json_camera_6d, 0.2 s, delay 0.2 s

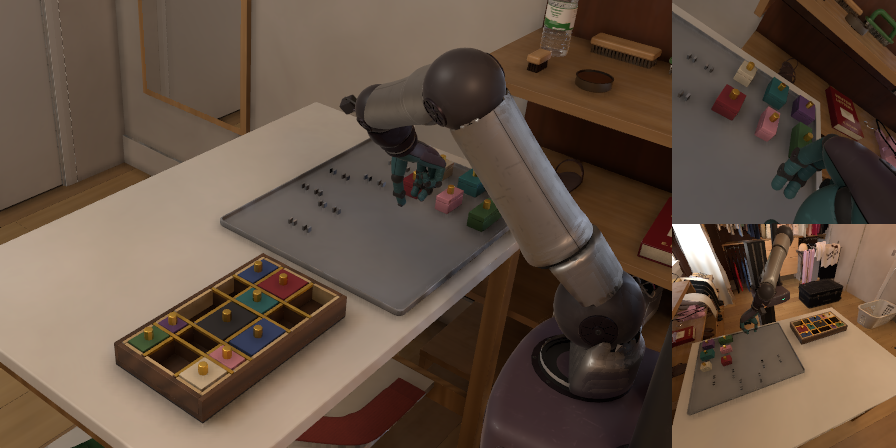R 135 -52 1569, -5 85 53, 76 -31 57, 27, tips 15 26 125, 24 67 125, 6 68 125, -10 40 66, -21 39 59. Base. Camera 880, 6 -85 -53
{"arm": {"position": [0.135, -0.052, 1.569], "rotation": [-0.648, -0.432, 0.627, 0.760, -0.312, 0.571], "gripper": 0.027, "thumb": [0.015, 0.026, 0.125], "index": [0.024, 0.067, 0.125], "middle": [0.006, 0.068, 0.125], "ring": [-0.010, 0.040, 0.066], "little": [-0.021, 0.039, 0.059]}, "base": [0.000, 0.000, 0.000]}

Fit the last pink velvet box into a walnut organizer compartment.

{"arm": {"position": [0.211, -0.099, 1.664], "rotation": [-0.500, -0.483, 0.719, 0.864, -0.224, 0.451], "gripper": 0.027, "thumb": [0.015, 0.026, 0.125], "index": [0.024, 0.067, 0.125], "middle": [0.006, 0.068, 0.126], "ring": [-0.010, 0.040, 0.066], "little": [-0.021, 0.039, 0.059]}, "base": [0.000, 0.000, 0.000]}
